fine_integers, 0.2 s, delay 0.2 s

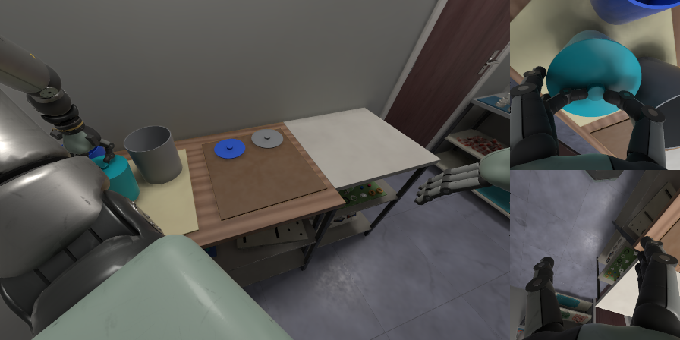R 544 -126 303, 0 0 -100, 0 100 0, 126, tips 0 -75 145, 23 74 147, 0 74 147, -23 74 147. L 147 746 174, 1 1 -100, 91 41 1, 21, tips 0 21 130, 23 -78 145, 0 -17 132, -23 -77 145. Base. Head 40 45. Camera 115 56 629, 54 45 -71, 64 -77 0
54382,-12616,30270,-15,-31405,30,12610,0,-7534,14508,2303,7367,14672,0,7367,14672,-2303,7367,14672,14695,74552,17396,17069,26294,188,2051,0,2104,13039,2303,-7769,14504,0,-1717,13217,-2303,-7719,14488,0,0,0,6995,7868

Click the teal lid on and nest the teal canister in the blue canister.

54409,-12665,30251,-15,-31405,23,12610,0,-7528,14510,2303,7360,14675,0,7360,14675,-2303,7360,14675,14705,74506,17754,13426,28287,397,587,0,427,12012,2303,-7846,14509,0,783,11219,-2303,-7729,14480,-1,-3,4,6965,7873
